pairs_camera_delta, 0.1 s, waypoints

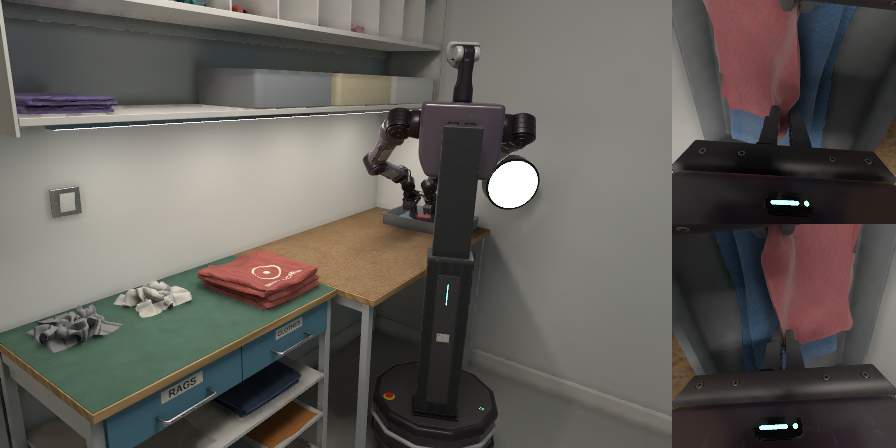R 503 -24 2531, 26 74 62, 54 -64 54, 4. L 412 -46 2598, 26 74 62, -54 65 -54, 12. Base. Camera 1517, 3 -96 -28

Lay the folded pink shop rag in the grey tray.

R: position x=-2 y=+6 z=-4 rotation rx=-1.7 ry=-0.3 rz=+1.2 grip=-2 | L: position x=-3 y=+5 z=-4 rotation rx=-1.5 ry=-0.3 rz=+1.2 grip=-4 | base forward=+0 left=+0 turn_left=+0.0
